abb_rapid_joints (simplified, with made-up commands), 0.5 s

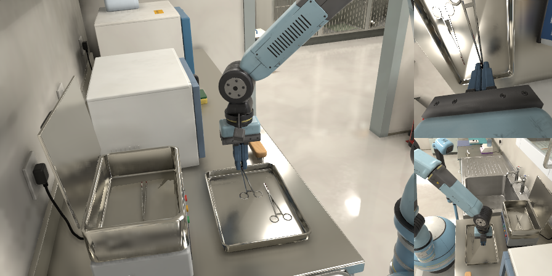R joints -74 12 -7 123 2 46 72, 341 453 95, 0 0 -100, 9 100 0, 5. Camera -457 665 623, 87 -14 -48, -20 -98 -7
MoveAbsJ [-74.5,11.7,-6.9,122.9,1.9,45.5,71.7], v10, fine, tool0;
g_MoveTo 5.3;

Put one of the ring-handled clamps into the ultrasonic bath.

MoveAbsJ [-76.4,10.4,-4.8,109.5,1.0,60.1,76.0], v300, fine, tool0;
g_MoveTo 0.0;
